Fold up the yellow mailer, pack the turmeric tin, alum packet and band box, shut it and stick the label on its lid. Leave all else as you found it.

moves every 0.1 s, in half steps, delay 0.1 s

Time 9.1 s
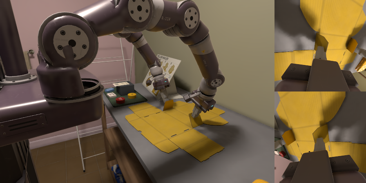C520 R567597424492592538547537420000e530493378 L545596463528593475547464419000e484494454

R474554533 L516554462
R470538509499500499500 L495538469
R466514488 L475514474501500499500
R472504485 L475502482
hold
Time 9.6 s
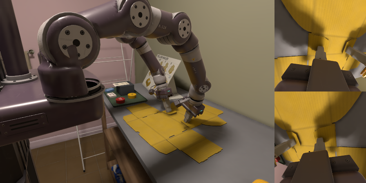C520 R560605427493593535547534419000e528497382 L543604456527594477547467418000e486498450

hold
hold
R497504500 B499500500
B491496500
B479491500
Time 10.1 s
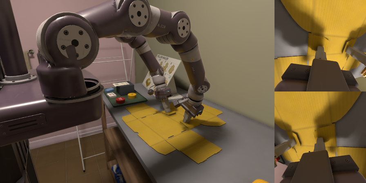C520 R560605427493593535547534419000e527497380 L543604455527594477547466418000e485497449

B470487500
B470488500
B481492500
hold
hold
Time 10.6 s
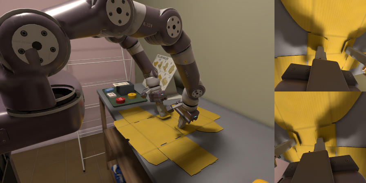C520 R551605414493593536547535419000e519498370 L534603443527594478547467418000e478498439

hold
hold
hold
hold
L496502498
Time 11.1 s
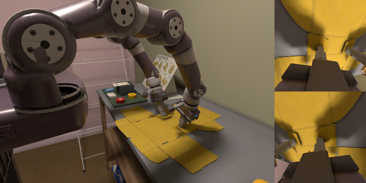C520 R552605416493593535547535419000e520497371 L536604445527593477547466419000e478498439

hold
hold
R505484487 L494474506500498500500
R510468476499498499500 L487452515
R515458466 L475446535
R518458461 L465452550
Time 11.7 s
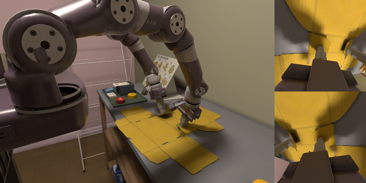C520 R554601413493593535548534419000e521492368 L534598447527593477548466419000e476490441

R524466455 L460452557504500504500
R527474450 L458450548510502510500
R525468451494500500500 L450452509512508513500
R517458459489498497513 L439460467512514513500
R492452477480498494500 L428478439511520509500
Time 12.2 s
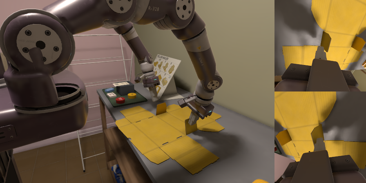C520 R561592401493594532548532418000e523483361 L522585456520596483547475415000e470475442

R465456495476498492532 L421496429507522507500
R444474514476498495500 L420504427506524506500
R432492524477500497522 L420508427504524504500
R426500526479500495500 L421508426504524504500
R429502524482498495518 L421508426506524506500
